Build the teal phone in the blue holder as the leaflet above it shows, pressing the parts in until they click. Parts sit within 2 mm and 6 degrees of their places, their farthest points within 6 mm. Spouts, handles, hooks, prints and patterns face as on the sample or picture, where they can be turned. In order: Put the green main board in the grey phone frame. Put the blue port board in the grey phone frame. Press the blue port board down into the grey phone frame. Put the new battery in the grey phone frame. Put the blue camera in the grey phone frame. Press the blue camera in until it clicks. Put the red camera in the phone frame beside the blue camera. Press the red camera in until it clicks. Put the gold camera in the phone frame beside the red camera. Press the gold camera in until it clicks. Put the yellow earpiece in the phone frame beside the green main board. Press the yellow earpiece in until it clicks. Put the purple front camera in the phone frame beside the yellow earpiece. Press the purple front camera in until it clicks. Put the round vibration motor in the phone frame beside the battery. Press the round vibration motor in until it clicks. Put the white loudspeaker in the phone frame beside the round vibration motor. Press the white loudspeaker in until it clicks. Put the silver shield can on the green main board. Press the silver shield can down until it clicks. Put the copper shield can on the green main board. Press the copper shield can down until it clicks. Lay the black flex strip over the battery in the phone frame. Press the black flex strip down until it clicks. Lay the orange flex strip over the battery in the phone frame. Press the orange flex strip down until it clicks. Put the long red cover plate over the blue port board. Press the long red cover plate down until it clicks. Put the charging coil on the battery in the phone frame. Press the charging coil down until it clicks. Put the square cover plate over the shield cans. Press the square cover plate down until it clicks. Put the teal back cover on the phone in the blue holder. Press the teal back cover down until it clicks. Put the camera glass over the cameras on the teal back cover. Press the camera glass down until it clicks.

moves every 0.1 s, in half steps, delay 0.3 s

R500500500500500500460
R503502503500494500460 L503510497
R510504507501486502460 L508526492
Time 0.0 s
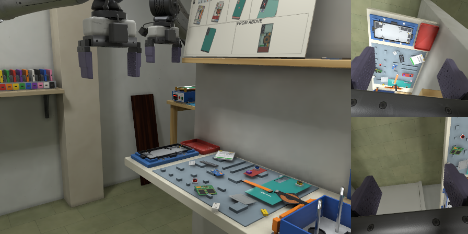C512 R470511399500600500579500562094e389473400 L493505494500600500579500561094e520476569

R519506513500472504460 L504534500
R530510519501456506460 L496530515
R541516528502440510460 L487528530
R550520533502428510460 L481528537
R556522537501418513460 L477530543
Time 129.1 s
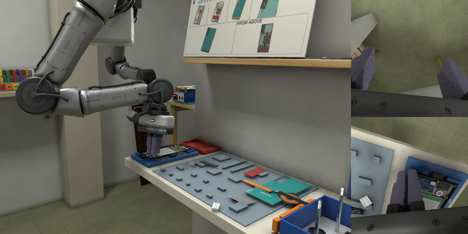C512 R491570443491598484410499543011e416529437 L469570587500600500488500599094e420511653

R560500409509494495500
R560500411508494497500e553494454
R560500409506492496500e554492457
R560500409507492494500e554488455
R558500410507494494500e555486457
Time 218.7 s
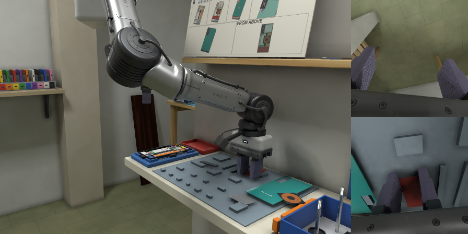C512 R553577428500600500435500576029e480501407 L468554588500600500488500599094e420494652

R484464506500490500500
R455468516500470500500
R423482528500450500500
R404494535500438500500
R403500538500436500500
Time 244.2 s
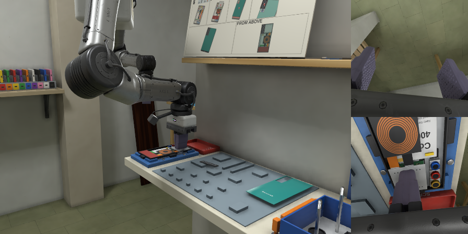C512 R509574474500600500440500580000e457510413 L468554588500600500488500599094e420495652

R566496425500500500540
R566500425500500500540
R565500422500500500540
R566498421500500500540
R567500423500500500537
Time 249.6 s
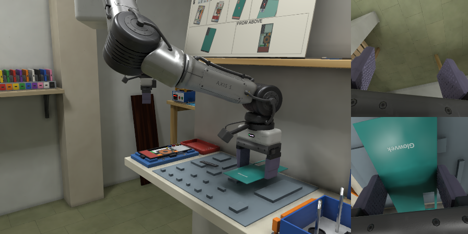C512 R551571421501600500441501581076e478494399 L468554588500600500488500599094e420494652

R419502570
R421500569
R421500569501498503500e456516508
R419502568
R419502568
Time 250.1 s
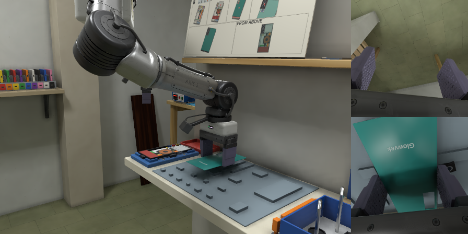C512 R529570440501600500441500581076e465495397 L468554588500600500488500599094e420494652

R421500569500500500500
R422500567
R429500562
R440502552
R456508537
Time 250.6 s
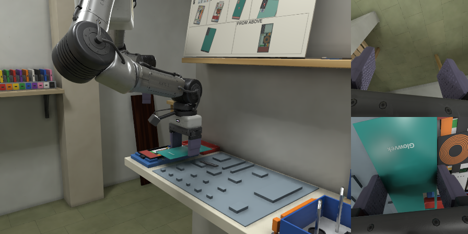C512 R507571459500600500441500581076e454500402 L468554588500600500488500599094e420495652

R473510525500498500500
R488508512
hold
hold
hold
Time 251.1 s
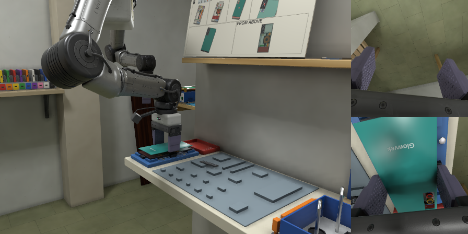C512 R496572468500600500440500580076e448504406 L468554588500600500488500599094e420495652

R499502497502500501500
R497506496
R497508496503500499500
R498506499
hold
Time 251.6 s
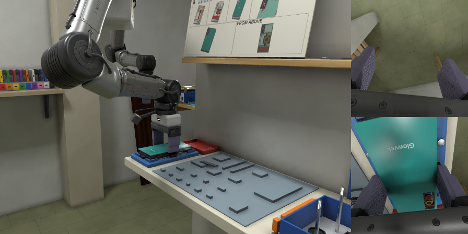C512 R496573468500600501440499580076e448504406 L468554588500600500488500599094e420494652

R500500500500500500504
hold
R500498500
R500488500
R500480500
R500486500
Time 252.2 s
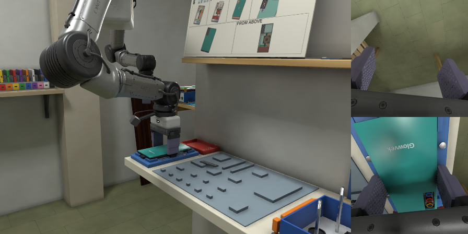C512 R496574468500600502440499580078e447503406 L468554588500600500488500599094e420494652

hold
hold
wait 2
R500502500497500501460
R500504500497500501460
R502504501497500501460
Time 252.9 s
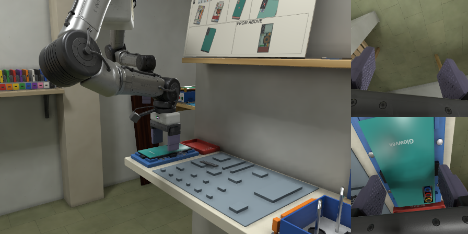C512 R496571468500600502440499580080e447503405 L468554588500600500488500599094e420494652

hold
R500508500500500500460
R500514500500500500460
R500510500500500500460
R500504500500500500460
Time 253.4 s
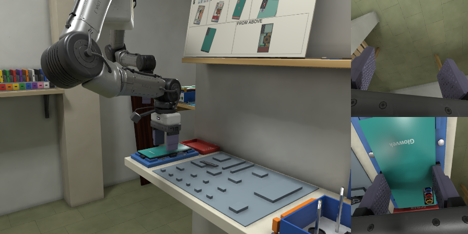C512 R496572468500600500440500580055e448504406 L468554588500600500488500599094e420494652

R500504500500500500464
R499506502
R499510502
R500518500
R500526500
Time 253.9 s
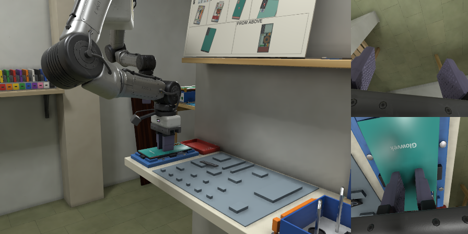C512 R496573468500600500440500580010e448504406 L468554588500600500489500599094e420494652

R498530499
R500530500
hold
hold
R500530500500496500500
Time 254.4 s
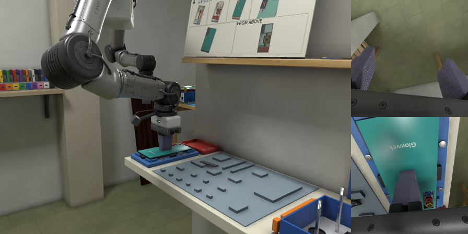C512 R496574468500600500440500580000e448504407 L468554587500600500489500599094e420494652

R500530500500492500500
hold
hold
R501512498
R506496496500494500540
R533484482500490500540
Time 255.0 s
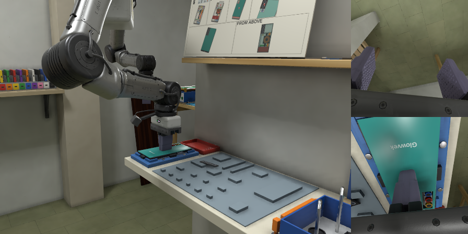C512 R496574468500600500438499579000e448504407 L468554587500600500489500599094e420495652

R562478467501486503540
R578484457501482503540
R582494457503482504540
R581500459503482504540
R579500458504482502535
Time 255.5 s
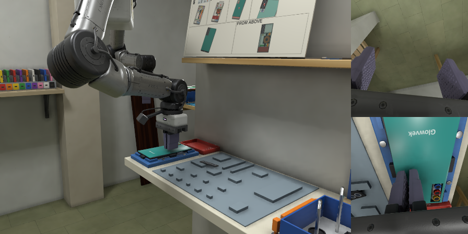C512 R505571463498600501432498574014e457501402 L469554588500600500488500599094e420495653

R571502462504484502500
R556502471502488501500
R538508480502490501500
R524512487
R511508494500498500500
